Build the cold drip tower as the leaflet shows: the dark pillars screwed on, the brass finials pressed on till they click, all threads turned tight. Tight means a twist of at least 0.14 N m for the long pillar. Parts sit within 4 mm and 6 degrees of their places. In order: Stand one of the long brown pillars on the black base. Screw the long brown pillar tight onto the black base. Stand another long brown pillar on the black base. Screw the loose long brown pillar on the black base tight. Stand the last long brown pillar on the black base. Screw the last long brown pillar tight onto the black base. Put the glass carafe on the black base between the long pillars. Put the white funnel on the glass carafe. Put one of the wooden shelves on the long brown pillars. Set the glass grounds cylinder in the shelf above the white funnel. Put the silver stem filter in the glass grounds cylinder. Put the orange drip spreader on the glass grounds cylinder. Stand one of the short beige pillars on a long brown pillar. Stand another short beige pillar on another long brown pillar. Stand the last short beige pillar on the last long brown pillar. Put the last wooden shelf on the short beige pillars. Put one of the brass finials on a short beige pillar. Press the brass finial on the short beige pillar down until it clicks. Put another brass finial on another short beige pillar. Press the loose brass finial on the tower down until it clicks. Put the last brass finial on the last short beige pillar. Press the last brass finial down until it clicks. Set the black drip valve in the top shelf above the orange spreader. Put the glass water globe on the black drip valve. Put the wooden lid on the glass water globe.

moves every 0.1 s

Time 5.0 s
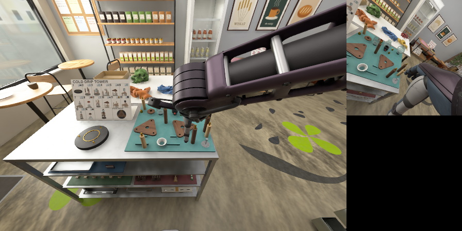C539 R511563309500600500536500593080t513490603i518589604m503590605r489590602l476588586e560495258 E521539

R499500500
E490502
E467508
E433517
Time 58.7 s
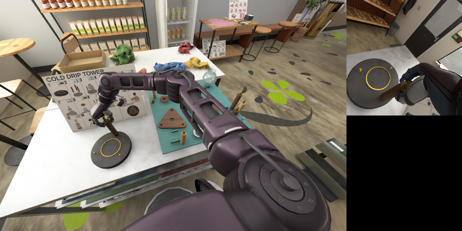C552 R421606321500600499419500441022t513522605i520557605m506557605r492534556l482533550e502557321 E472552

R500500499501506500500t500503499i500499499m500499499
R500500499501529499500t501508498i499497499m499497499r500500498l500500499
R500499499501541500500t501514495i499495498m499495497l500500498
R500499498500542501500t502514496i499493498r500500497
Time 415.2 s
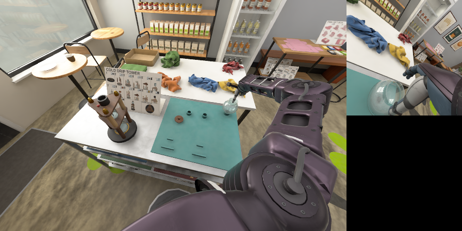C552 R597626385500600500554500584073t513496605i520582606m506582606r492534555l482533550e586553303 E472552

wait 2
R498499499
hold
R498499498
hold
R499499499
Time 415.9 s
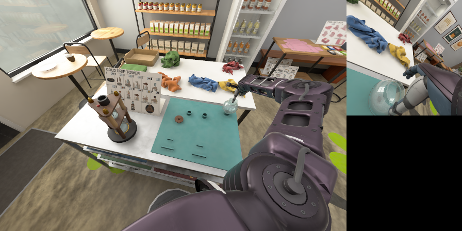C552 R596626385500600500554500584073t513496605i520582606m506582606r492534555l482533550e586553303 E472552

hold
hold
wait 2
R499503499
R500508499
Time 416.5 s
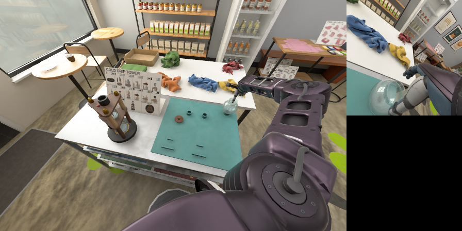C552 R596627385500600500554500584073t513496605i520582606m506582606r492534555l482533550e586553303 E472552

R500514499
R499517499t500505500i500495500m500495500
R499514499t500511500i500489500m500489500
R499509499t500511500m500489500
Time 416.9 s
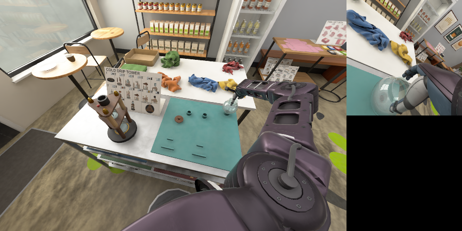C552 R597634385500600500554500584059t513503605i520575606m506575606r492534555l482533550e583556305 E472552

R499504498t500510500i500490500m500490500
Rt500504500i500499500m500498499
Rt500511500i500497500m500495499r500500498l500500498
R499500499t501520498i500493499m499492498
Rt501520498i499491500m499491499r500500497l501500498
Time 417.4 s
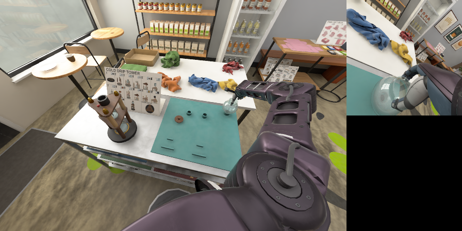C552 R597634385500600500554500584052t513507605i520571606m506572605r492534554l482533549e583557306 E472552

Rt501521497i499489499m499488498l501500498
Rt501521497m500487498r500500498
Rr500500498l500500498
R499498499m500488498r500500498l500500498
R499493498
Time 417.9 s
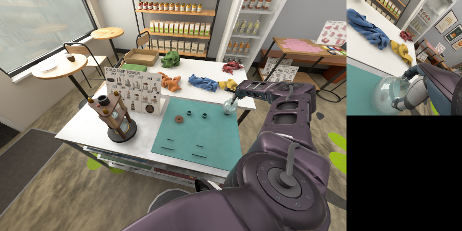C552 R597634385500600500554500584051t513508605i519571605m505572605r492534551l482533546e583557306 E472552

R498486498r500500498l500501498
R496475498500499500500
R491467497500498500500
R479469495500496500500r500501498l500501499
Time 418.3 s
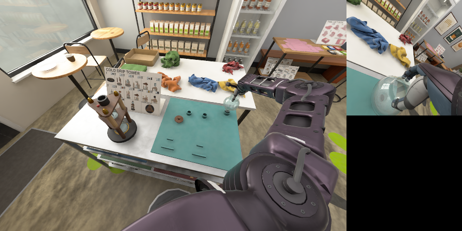C552 R594623384500600500552500585051t513508605i519571605m505572605r492534549l482534544e587553302 E472552

R466476492500494500500
R457479491500492500500
R451479490500490501500
R449480490500490501500
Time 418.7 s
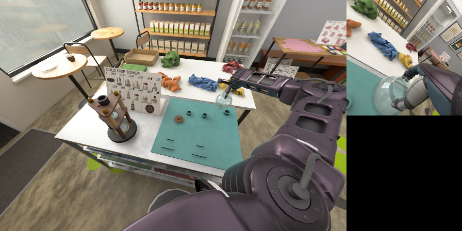C552 R575615381500600501540500591051t513508605i519571605m505572605r492535548l482534543e590551298 E472552

R449481490499490500500
R449480490499490500500r500501499l500501499
R449480490500490500500
R449480489500489500500
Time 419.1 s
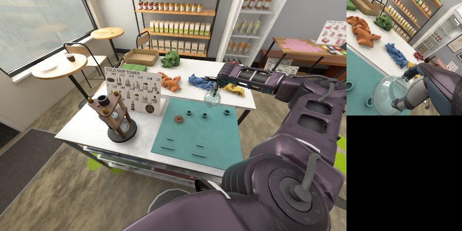C552 R554606376500600501526499596051t513508605i519571605m505572605r492535547l482535543e589549300 E472552

R449480489499490501500
R449480490499490501500
R450481490500490500500
R450480490500490500500e482484515
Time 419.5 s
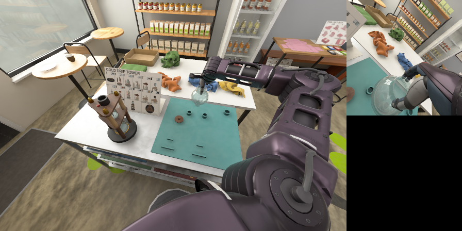C552 R532598372500600500512500599051t513508605i519571605m505572605r492536547l482535543e584548305 E472552

R449479489500490500500e479480517
R450479489500490500500e477485517
R450481489500490500500e477489516
R451480490500490501500e475487515
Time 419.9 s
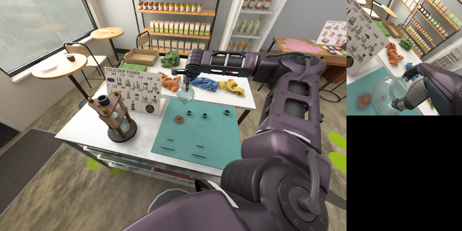C552 R511590368500600500496500600051t513508605i519571605m505572605r492536547l482535543e574540313 E472552

R450479490500490501500
R450480489500490500500
R450480489500490500500e468481512
R450479489500490500500e466479510
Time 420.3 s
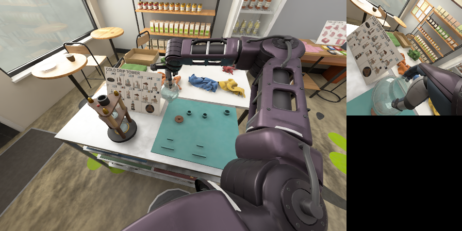C552 R489581364500600500481500598051t513508605i519571605m505572605r492536547l482535543e561533319 E472552

R450479489500490501500t500522497r499501500e466481508
R451480489500490501500e465486507
R451479489500490500500e464488505
R450479489500490500500e462490504
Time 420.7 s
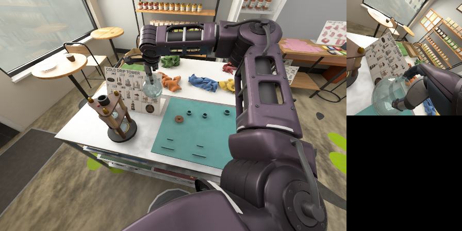C552 R468573359500600500467500594051t512508605i519571605m505572605r491536547l481535542e545526322 E472552

R450479489501490500500e462490502
R451480489501490501500e462489499
R451480489500490501500
R451480489500490500500
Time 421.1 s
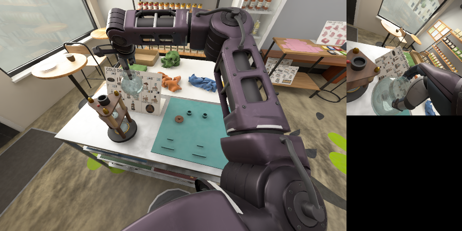C552 R447565355500600499453500588051t512508605i519571605m505572605r491536547l481535542e527522322 E472552

R451480489501490500500
R450480489501490501500
R451480488501491501500
R454481489501491500500
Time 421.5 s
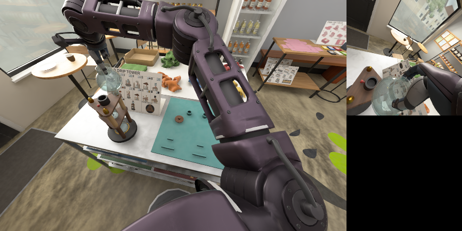C552 R426556351500600500441500580051t512508605i519571605m505572605r491536547l481535542e508521317 E472552

R458482490501491500500
R466486492500493501500
R475489494500495501500
R484492495501497501500
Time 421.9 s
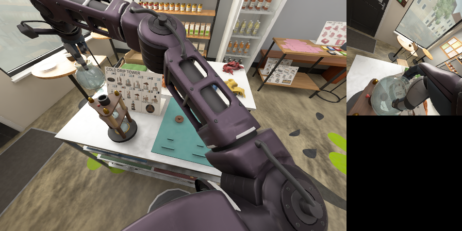C552 R412551348500600499433500574051t512508605i519571605m505572605r491536547l481535542e492522310 E472552

R492495497
R497497498
hold
hold
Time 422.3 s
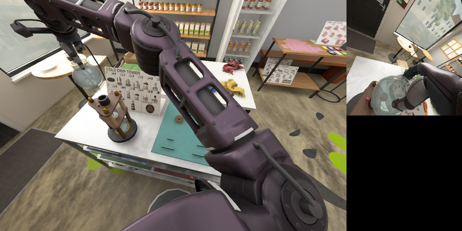C552 R411551348499600500433499574051t512508605i519571605m505572605r491536547l481535542e489522308 E472552

hold
hold
hold
R501499498
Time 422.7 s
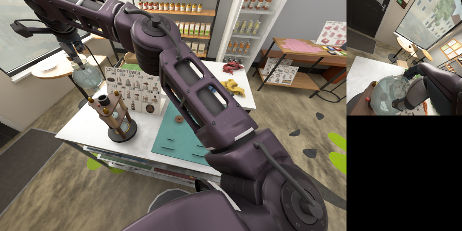C552 R411551348499600500433499574051t512508605i519571605m505572605r491536547l481535542e489522308 E472552

hold
hold
hold
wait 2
R501498498
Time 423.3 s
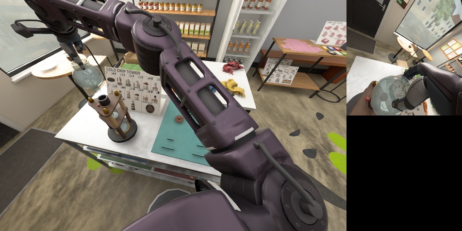C552 R411551348499600500433499574051t512508605i519571605m505572605r491536547l481535542e489522309 E472552

hold
hold
hold
R500504498500499499500
R500510497
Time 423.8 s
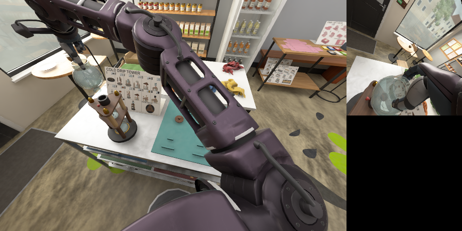C552 R411551348500600500432500574051t512508605i519571605m505572605r491536547l481535542e490523309 E472552

R500515497
R500517498501500499500
R500513498
R500509497
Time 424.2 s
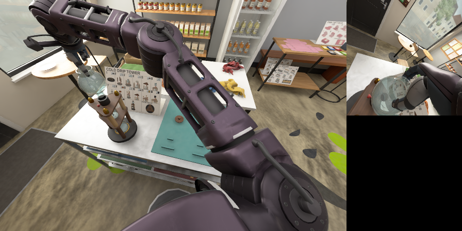C552 R411558348501600501432500573051t512508605i519571605m505572605r491536547l481535542e491525311 E472552

R500508497
R500509498
R500510499
R500511499
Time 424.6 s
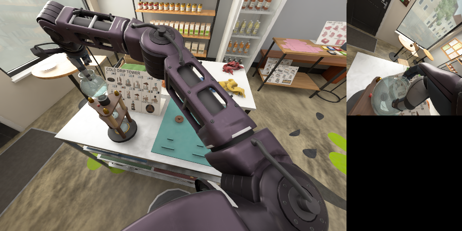C552 R411563347501600501432500573051t512508605i519571605m505572605r491536547l481535542e492528312 E472552

R500509498
R500506498
hold
R501500498
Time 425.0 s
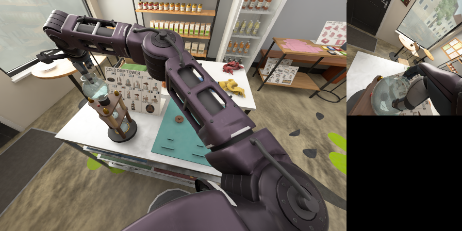C552 R411566347501600501432500573051t512508605i519571605m505572605r491536547l481535542e492529313 E472552

hold
R500500499
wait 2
R500499498t501516498i499492499m500492499
R500498498t500506500i500497500m500497500
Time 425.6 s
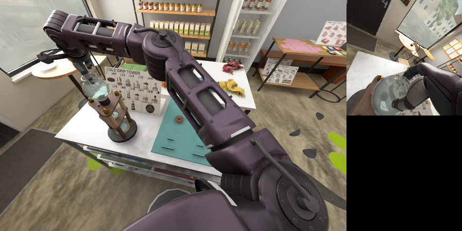C552 R411566347501600501432500573051t512507605i519571605m505572605r491536547l481535542e492529313 E472552

R500497499t500499500i500501500m500501500
Rt500497500i500503500m500503500
R500498498t500495500i500505500m500505500
R500498498t500490500i500511500m500511500r500499503l500499503
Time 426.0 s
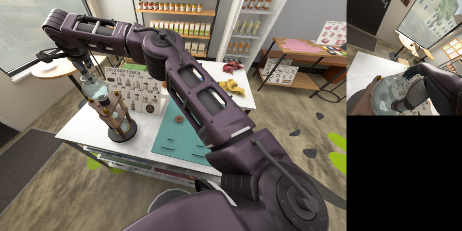C552 R411565347501600501432500573059t512503605i519575605m505576605r491536547l481535543e492529313 E472552

R500494498i500509500m500508500l500499502
R501489499t500495500r500498506l501498505
R505482500r500500503l500499502e503488498
R513478501t500505500i501494500m500494500r500499505l501499505
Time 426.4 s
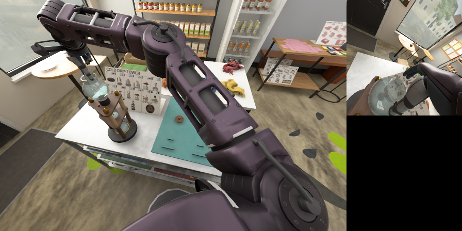C552 R413559348501600501432500573073t512496605i519582605m505582605r491535552l482533547e493526312 E472552

R527484504t500511500i501488500m500488500
R540497507m500488500
R544514509t500509500i500489500m500488500
R542528508499500500500t500509500i500495500m500495500
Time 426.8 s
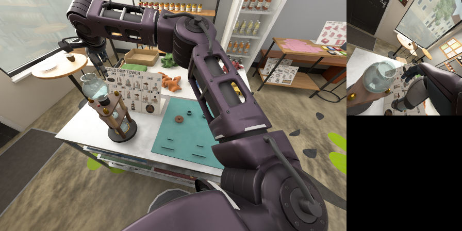C552 R429561352500600501432499573048t512508605i520569605m505568605r491534555l482533550e508524319 E472552

R538536507t500508500i500495500m500495500e542514514
R536540506t500499500i500499500m500498500e539515511
R535541505t501505499i499494499m500493499r500500499l500500499
R535541506t500502499i500498499m500498499r501500500l500499500
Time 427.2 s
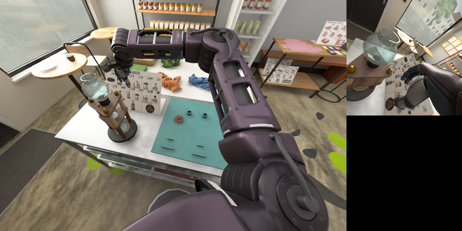C552 R445578355500600501432500573038t513513605i520564605m505563605r491534555l482533550e525531324 E472552

R536542506t501512498i499495499m500496498r500500499l500500499
R536542506t500503500i500499500m500499500r500500501l500500501
R535541506t500499501i500501501m500501501
R535541506e530518498
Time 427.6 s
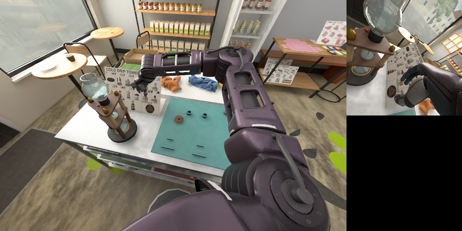C552 R460597358501600501432500573033t513517605i520563605m505562605r491534555l482533550e540541326 E472552

R535541506500500500500t500497500e527519497
R535541506e528519495
R536542507
R536541507
